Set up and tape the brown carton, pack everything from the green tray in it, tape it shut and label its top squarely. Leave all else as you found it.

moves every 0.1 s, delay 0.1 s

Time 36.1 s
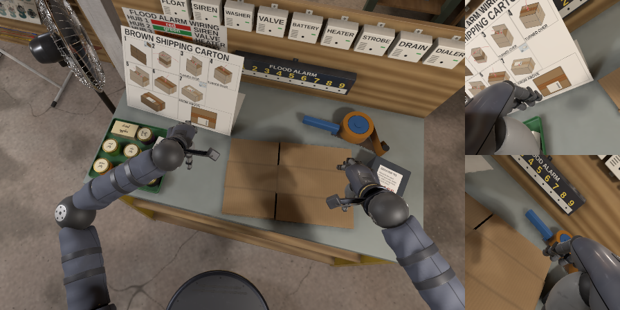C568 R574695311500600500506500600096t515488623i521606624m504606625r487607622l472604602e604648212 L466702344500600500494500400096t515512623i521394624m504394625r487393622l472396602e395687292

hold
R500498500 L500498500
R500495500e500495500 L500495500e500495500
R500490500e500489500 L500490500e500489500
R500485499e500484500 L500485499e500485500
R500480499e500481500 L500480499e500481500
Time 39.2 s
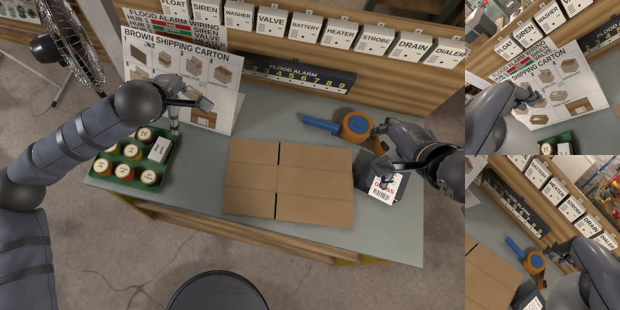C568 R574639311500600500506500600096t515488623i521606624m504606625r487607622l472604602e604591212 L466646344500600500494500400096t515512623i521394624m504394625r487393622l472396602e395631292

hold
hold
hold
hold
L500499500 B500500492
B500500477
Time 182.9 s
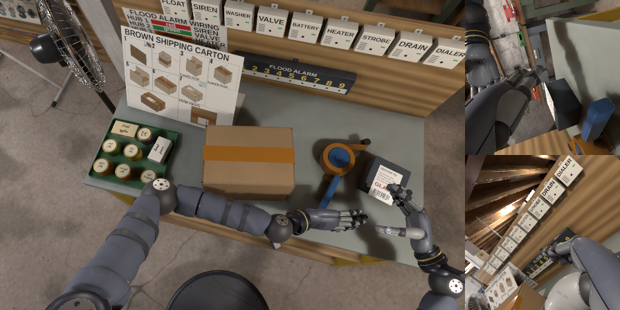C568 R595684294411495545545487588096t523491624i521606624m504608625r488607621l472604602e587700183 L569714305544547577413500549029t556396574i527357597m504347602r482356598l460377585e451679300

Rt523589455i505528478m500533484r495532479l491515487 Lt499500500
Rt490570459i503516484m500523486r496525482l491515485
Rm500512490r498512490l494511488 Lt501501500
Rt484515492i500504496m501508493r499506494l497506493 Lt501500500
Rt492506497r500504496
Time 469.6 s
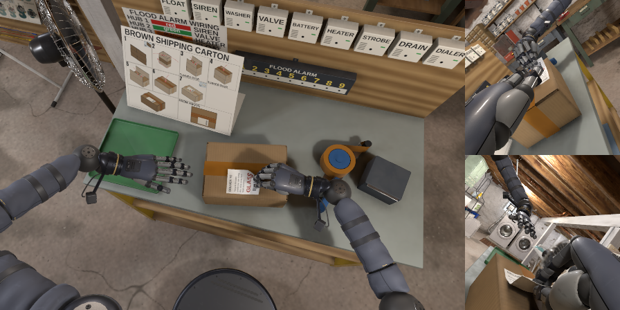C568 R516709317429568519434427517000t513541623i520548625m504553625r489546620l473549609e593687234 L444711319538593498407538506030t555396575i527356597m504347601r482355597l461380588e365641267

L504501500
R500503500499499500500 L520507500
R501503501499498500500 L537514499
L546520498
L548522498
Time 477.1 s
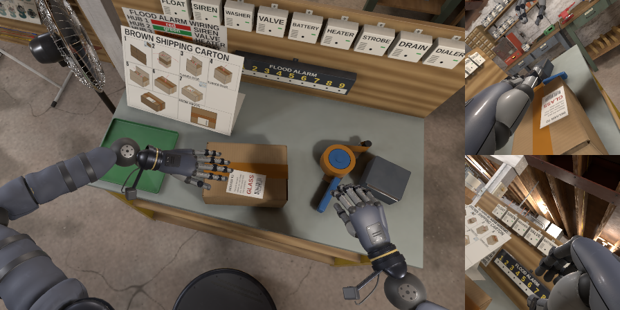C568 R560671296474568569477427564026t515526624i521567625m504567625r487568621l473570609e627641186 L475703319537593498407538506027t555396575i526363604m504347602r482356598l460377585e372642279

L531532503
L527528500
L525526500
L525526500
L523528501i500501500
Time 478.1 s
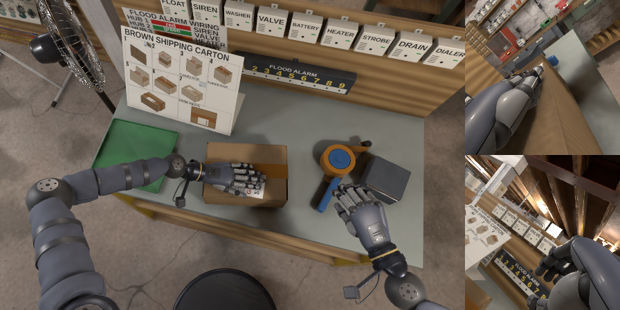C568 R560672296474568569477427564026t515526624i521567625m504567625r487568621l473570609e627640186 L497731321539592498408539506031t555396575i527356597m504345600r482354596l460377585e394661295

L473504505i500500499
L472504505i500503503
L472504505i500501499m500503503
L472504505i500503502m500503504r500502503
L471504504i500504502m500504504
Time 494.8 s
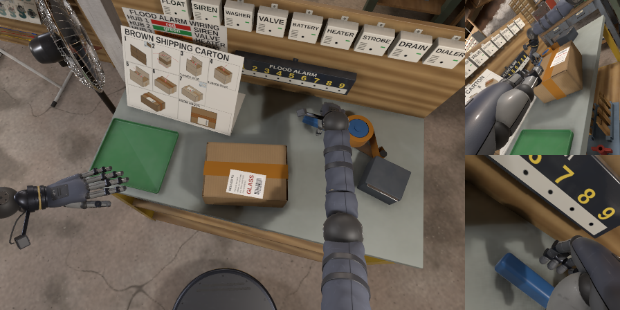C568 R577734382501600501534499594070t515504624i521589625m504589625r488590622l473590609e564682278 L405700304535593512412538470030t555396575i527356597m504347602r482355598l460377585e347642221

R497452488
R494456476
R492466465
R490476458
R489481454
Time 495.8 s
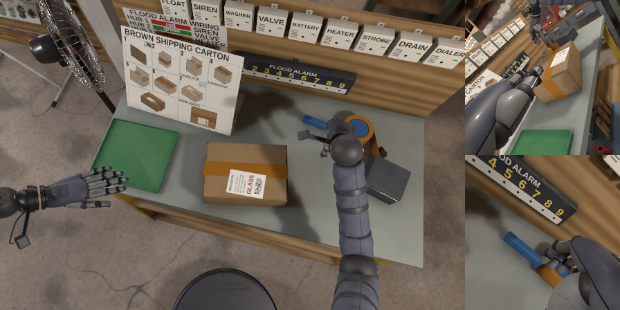C568 R568701346501600503534497594070t515504624i521589625m504589625r488590622l473590609e576696257 L405700304536593512412538470030t555396575i527356597m504347602r482355598l460377585e347642221

R489482455
R489483458
R493489473
hold
hold
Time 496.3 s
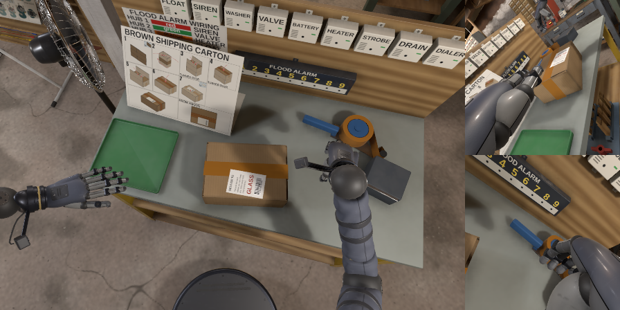C568 R563693326501600502534497594070t515504624i521589625m504589625r488590622l473590609e578700249 L405700304536593512412538470030t555396575i527356597m504347602r482355598l460377585e347642221

hold
hold
hold
hold
hold
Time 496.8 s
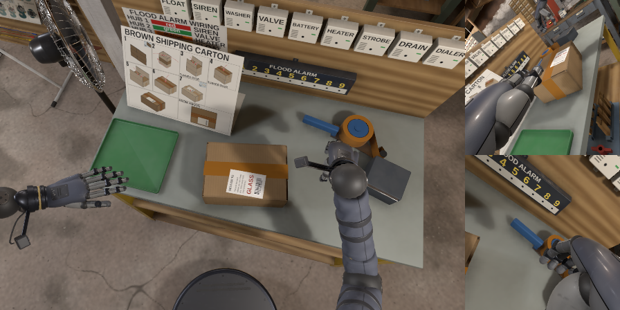C568 R563693326501600501534498594070t515504624i521589625m504589625r488590622l473590609e578700249 L405700304535593512412538470030t555396575i527356597m504347602r482355598l460377585e347642221

hold
hold
hold
hold
hold
hold
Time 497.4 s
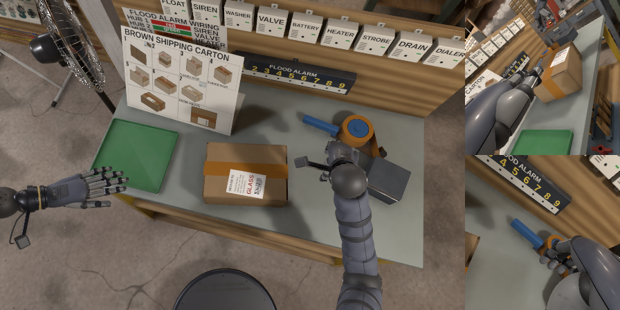C568 R563693326501600501534498594070t515504624i521589625m504589625r488590622l473590609e578700249 L405700304535593512412538470030t555396575i527356597m504347602r482355598l460377585e347642221

hold
hold
hold
hold
hold
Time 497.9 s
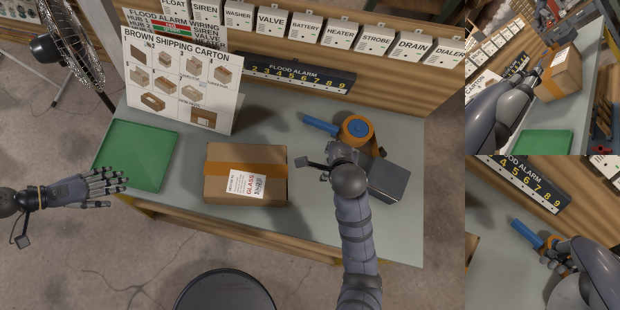C568 R563693326501600501534498594070t515504624i521589625m504589625r488590622l473590609e578700249 L405700304535593512412538470030t555396575i527356597m504347602r482355598l460377585e347642221

done
